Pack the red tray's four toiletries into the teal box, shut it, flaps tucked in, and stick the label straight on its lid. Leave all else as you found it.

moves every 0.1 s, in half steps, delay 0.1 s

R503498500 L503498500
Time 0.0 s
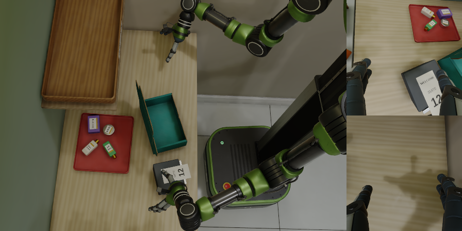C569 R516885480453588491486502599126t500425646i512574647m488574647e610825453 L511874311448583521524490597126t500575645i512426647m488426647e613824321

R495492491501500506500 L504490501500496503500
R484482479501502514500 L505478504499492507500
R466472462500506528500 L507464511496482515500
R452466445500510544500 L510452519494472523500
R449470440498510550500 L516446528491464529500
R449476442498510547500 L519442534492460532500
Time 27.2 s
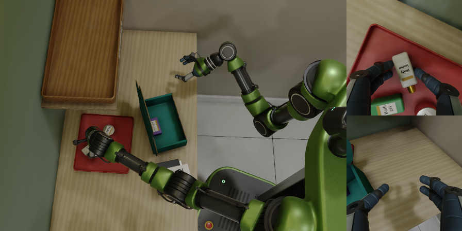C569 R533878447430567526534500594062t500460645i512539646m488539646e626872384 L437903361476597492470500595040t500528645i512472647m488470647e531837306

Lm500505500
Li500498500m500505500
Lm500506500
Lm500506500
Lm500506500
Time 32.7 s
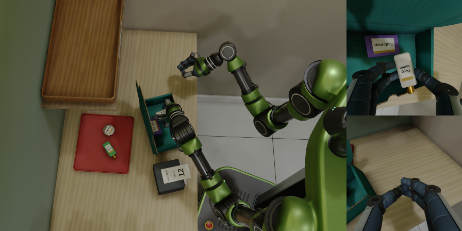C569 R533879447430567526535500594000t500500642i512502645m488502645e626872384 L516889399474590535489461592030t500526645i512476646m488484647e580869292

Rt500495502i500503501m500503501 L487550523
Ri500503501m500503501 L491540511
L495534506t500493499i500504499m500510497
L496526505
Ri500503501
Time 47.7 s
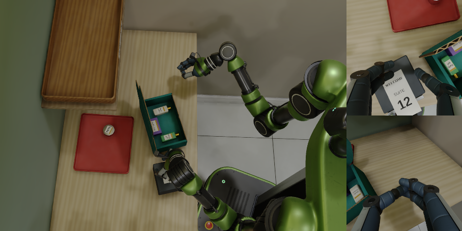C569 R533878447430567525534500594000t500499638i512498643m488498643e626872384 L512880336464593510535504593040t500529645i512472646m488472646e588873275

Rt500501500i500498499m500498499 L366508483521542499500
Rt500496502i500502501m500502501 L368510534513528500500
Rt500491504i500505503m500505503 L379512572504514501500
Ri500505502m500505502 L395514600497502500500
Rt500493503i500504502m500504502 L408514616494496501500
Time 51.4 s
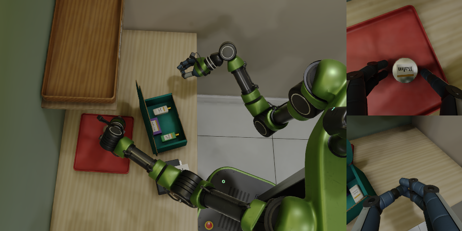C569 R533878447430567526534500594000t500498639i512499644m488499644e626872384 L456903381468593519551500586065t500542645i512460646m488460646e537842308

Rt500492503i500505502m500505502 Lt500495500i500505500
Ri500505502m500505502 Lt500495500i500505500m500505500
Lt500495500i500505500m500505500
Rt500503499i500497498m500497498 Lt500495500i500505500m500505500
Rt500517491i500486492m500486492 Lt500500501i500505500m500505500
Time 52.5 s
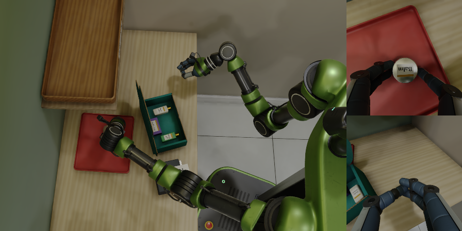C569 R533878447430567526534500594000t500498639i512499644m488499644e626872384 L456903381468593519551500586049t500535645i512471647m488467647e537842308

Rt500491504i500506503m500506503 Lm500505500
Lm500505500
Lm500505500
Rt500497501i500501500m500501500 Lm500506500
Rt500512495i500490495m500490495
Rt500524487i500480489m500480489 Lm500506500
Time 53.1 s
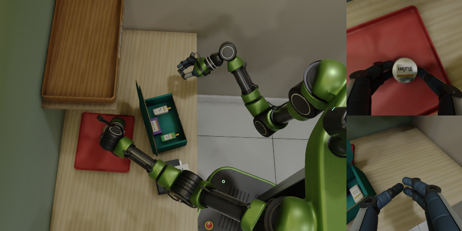C569 R533878447430567526534500594000t500490643i512505647m488505647e626872384 L456902381468593519551500586047t500535645i512470647m488471647e537842308

Rt500527482i500477486m500477486 Lm500506499
Rt500519488i500484490m500484490 Lt500496500i500503500m500503499
Rt500510494i500490494m500490494 Lt500491498i500507498m500506498
Rt500504498i500495498m500495498 Lt500486497i500510498m500510497
Rt500498501i500500501m500500501 Li500509498m500511497
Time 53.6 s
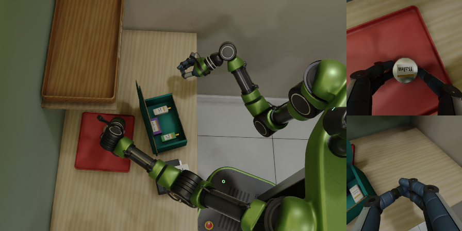C569 R533878447430567526534500594000t500499639i512499643m488499644e626872384 L456903381468593519551500586043t500533645i512472646m488472647e537842308

Rt500493503i500505502m500505502 L503492497t500487497i500510498m500512497
Rt500492503i500505502m500505502 L503478497
Ri500505502m500505502 L505466497
L505456497
Rt500503500i500497499m500497499 L507460495
Rt500517491i500486492m500486492
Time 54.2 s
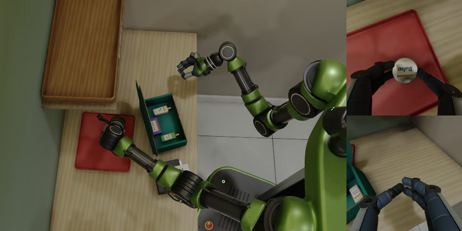C569 R533878447430567526534500594000t500491642i512505647m488505647e626872384 L456899381468593519551500586042t500532645i512473646m488473646e538843307

Rt500527483i500477486m500477486
Rt500523485i500480488
Rt500513492i500487493m500487493
Rt500506496i500493496m500493496
Rt500501500i500497499m500498499 L504496495
Rt500496503i500502502m500502502 L515488479
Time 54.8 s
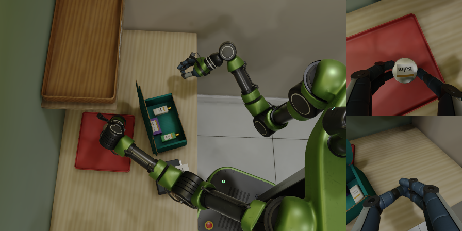C569 R533878447430567526534500594000t500499639i512499644m488499644e626872384 L457896380468593519551500586042t500532645i512473646m488473646e538844307

Rt500491504i500506503m500506503 L528480456
L547470424503500500500
L561466400506500499500
Rt500497501i500501500m500501500 L575466383508502499500
Rt500512495i500490495m500490495 L579466376510502500500
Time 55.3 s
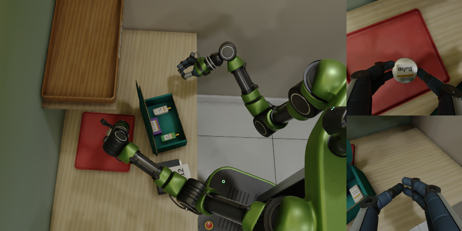C569 R533878447430567525534500594000t500490643i512504647m488504646e626872384 L462892372468592520551499586042t500532645i512473646m488473646e545852300

Rt500524487i500481489m500480489 L584468375510502500500
Rt500527482i500477486m500477486 L586470374510502500500
Rt500519488i500484490m500484490 L589470376510498498500
Rt500510495i500490495m500490495 L593472380510492498500
Rt500504498i500495498m500496498 L601472386507482495500
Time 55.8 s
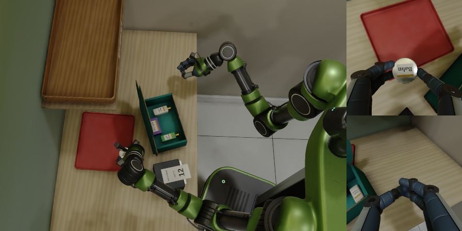C569 R533878447430567525534500594000t500500639i512498643m488498643e626872384 L478886348468591527552493585042t500532645i512473646m488473646e562866284

Rt500498501i500500501m500500501 L608472397505476494500
Rt500493503i500505502m500505502 L622474424504472493500
Rt500492503i500506502m500506502 L631476457502468491500
Ri500505502m500505502 L634478504502464491500
L627478547499462492500
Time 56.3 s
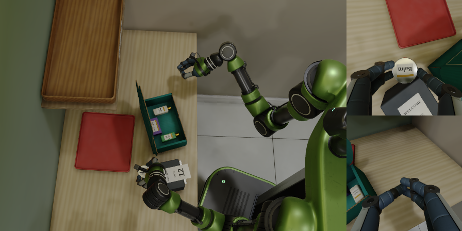C569 R533878447430567526534500594000t500496640i512502645m488501645e626872384 L500881330467591526538488592042t500532645i512473646m488473646e584872274

Rt500503499i500497499m500497499 L608480586496460492500
Rt500517491i500485492m500485492 L589486612495460491500
Rt500527483i500477486m500477486 L561496630494458492500
Rt500522486m500480488 L541506642494458492500
Rt500513493i500487493m500487493 L520516649492460494500
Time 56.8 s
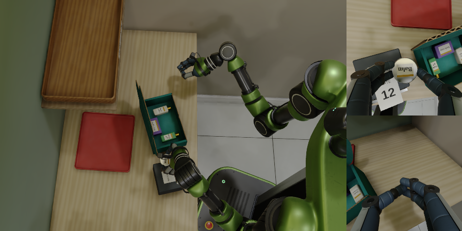C569 R533878447430567526535500594000t500499638i512499643m488499643e626872384 L521878348467594512508490599042t500532645i512473646m488473646e591873275

Rt500506496i500493496m500493496 L507524648492460494500
Rt500501500i500498499m500498499 L497532648491462495500
Rt500495502i500502501m500502501 L491540643491464495500
Rt500491504i500506503m500506503 L486550636493466496500
L483560621493472496500
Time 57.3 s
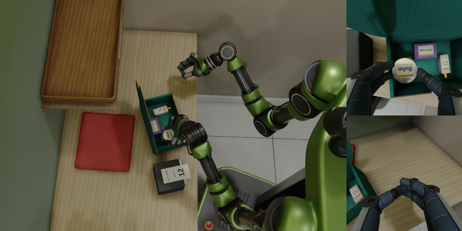C569 R533878447430567526535500594000t500497639i512500644m488500644e626872384 L521883374469595498484496599042t500532645i512473646m488473646e582870291

L487566588496478499500
Rt500498502i500501501m500501501 L491568555498486499500
Rt500512495i500490495m500490495 L495560522
Rt500524487i500480489m500480489 L498550506
Rt500527482i500477485m500477485 L498538499
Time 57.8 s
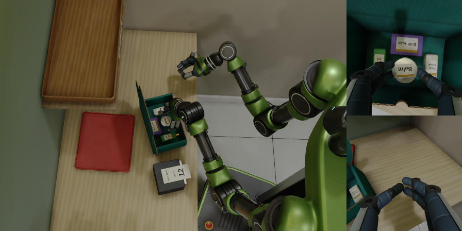C569 R533879447430567526535500594000t500493642i512503646m488503646e626872384 L519896391471595490469500595042t500532645i512473646m488473646e578865305

Rt500518488i500483490m500483490 L500532497
Rt500510494i500490494m500490494 L500520497
Rt500504498i500495498m500495498
Rt500498501i500500501m500500501
Rt500493503i500504502m500504502
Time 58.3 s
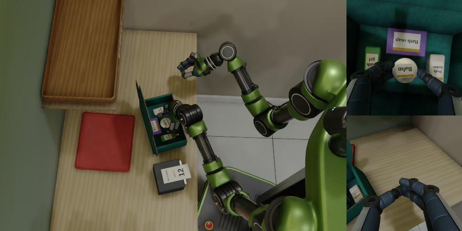C569 R533878447430567526534500594000t500499639i512499644m488499644e626872384 L519902392471595491469500595042t500532645i512473646m488473646e578865304

Rt500492503i500505502m500505502
hold
R498490490 Lt500494499i500505499m500506499
R493476476t500503499i500497499m500497499 Lt500499500i500501500m500501500
R484458453t500517492i500486493m500486493 L503488497t500502500i500499500m500499500
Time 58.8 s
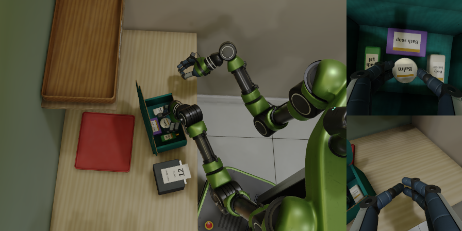C569 R533878447430567526535500594000t500491642i512504646m488504646e626872384 L519902391471595491469500595043t500532645i512473646m488473646e578865304

R476440428t500527483i500477486m500477486 L504468498t500502500i500497500m500497500
R468428409t500523485i500480487m500480487 L505440494500504503500t500503500i500496500m500496500
R464418396t500513492i500487492m500487492 L507412488498512509500i500494500m500494500
R462416389t500506497i500493497m500493497 L510400466498526519500t500501500i500495500m500495500
R462414386t500501499i500498499m500498499 L513404441497542529500
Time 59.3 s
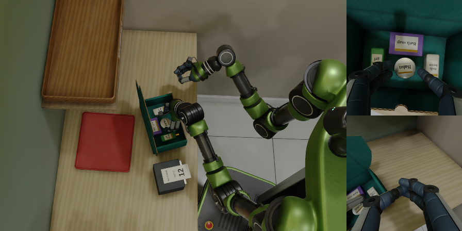C569 R528868434431567526535500594000t500499638i512498643m488498643e625872382 L519895391470595491471500596050t500536645i512469647m488468647e578865304

R462412386t500495502i500502501m500502501 L513418415496552536500i500498500
R460410385t500491504i500506503m500506503 L513432402497556539500
R462412386 L510444402496550536500
R462416389 L509454414499540530500
R466424400t500497501i500501500m500501500 L505466437499526520500
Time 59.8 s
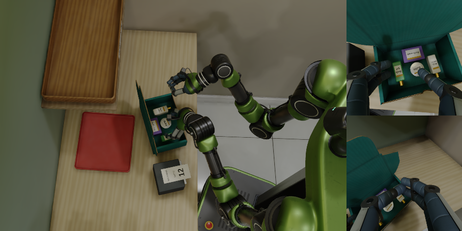C569 R521851412431567526535500594000t500493642i512503646m488503646e620872382 L521879377449586503503499600054t500536645i512465646m488465647e585870290

R470436416t500512495i500491495m500491495 L503480461498514512500
R479454441t500524487i500481489m500481489
R488474467t500528482i500477486m500477486 L502498494499502502500
R497488485t500519488i500483490m500483490
Rt500510494i500490494m500490494
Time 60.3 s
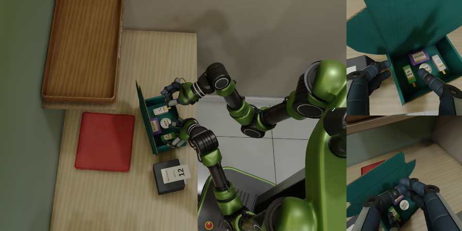C569 R515839397431567526535500594000t500499639i512499644m488499644e610870382 L521875369442581509515500599054t500536645i512465646m488465647e589872282

Rt500504498i500495498m500495498
Rt500498501i500500501m500500501
Rt500492503i500505502m500505502
Rt500492503i500505502m500505502
Rt500493503 L500500500
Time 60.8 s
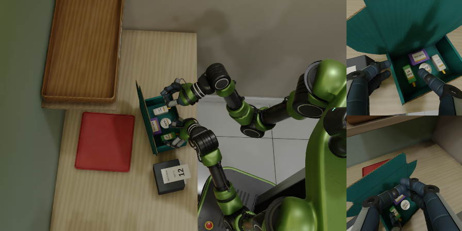C569 R515839396430567526535500594000t500496640i512501645m488501645e609870381 L521875369442581509515500599054t500536645i512465646m488465647e589872282

R502500501m500504502
Rt500503499i500497499m500497499
Rt500517491i500486492m500486492
Rt500527483i500477486m500477486
Rt500523485i500480488m500480488
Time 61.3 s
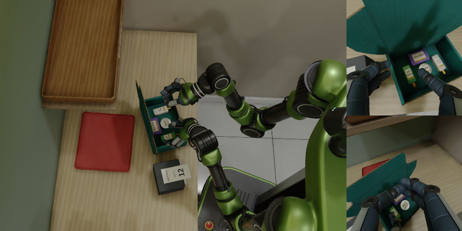C569 R515839397430567525534500594000t500496640i512500644m488500644e609870382 L521875369442581509515500599054t500536645i512465646m488465647e589872282

Rt500513492i500487493m500487493
Rt500507496i500493496m500493496
Rt500501500i500498499m500498499 B500496501
Rt500496502i500502501m500502501 B499489504
Rt500491504i500505503m500505503 B498479507
Rm500505502 B496470510
